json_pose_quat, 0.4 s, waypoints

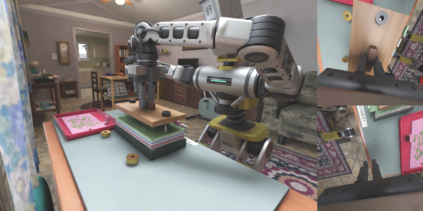R 358 -257 144, 0 0 -100, 100 0 0, 12. L 466 -23 135, 0 0 -100, -100 -1 0, 19. Base. Camera 745 400 255, -59 -77 -24, -79 61 2
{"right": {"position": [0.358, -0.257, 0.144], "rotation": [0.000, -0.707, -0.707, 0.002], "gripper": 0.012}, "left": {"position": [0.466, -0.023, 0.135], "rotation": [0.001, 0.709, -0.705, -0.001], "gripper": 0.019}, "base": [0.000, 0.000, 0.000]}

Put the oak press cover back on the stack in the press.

{"right": {"rotation": [-0.003, -0.706, -0.708, -0.001]}, "left": {"position": [0.466, -0.023, 0.126], "rotation": [0.000, 0.709, -0.705, 0.001], "gripper": 0.000}}
